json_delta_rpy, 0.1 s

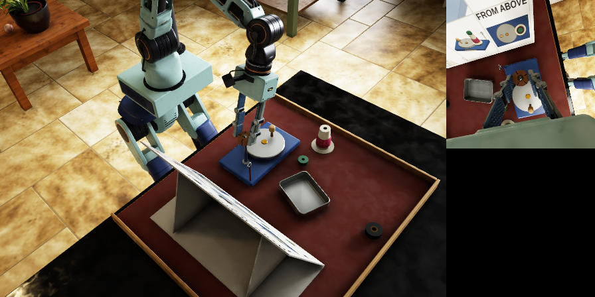R 497 -78 1067, 1 -29 -96, -100 -1 -1, 39. Base. Camera 1051 -626 1853, -52 44 -73, 70 71 -8

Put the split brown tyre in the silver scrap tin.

{"arm": {"position": {"x": 3.9, "y": 0.4, "z": 11.2}, "grip": 0.21}}
